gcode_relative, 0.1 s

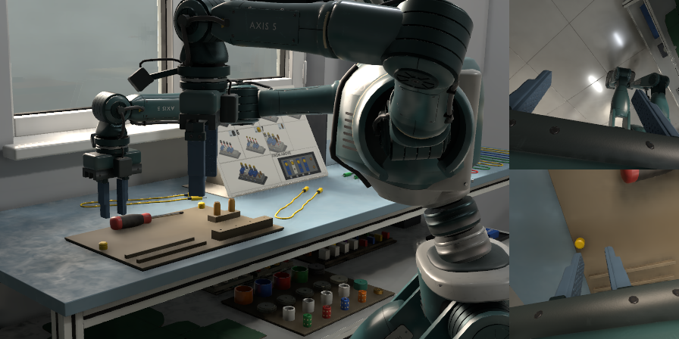R 597 -74 84, 1 0 -100, -64 -77 0, 30. L 347 370 259, 0 0 -100, 0 -100 0, 110. Base. Camera 205 1335 475, 7 -98 -21, -100 -8 1

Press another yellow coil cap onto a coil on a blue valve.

M100 (base) 5.7 7.3 0.0
